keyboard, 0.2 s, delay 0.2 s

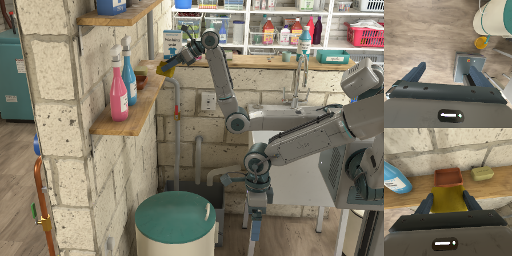R -100 421 1506, -83 54 9, 11 0 99, 73. L 181 704 879, 0 100 0, 8 0 100, 110. Camera 1732, 0 42 91, 100 -1 0

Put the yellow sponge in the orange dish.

R> a20 r1 w2 l2 x1
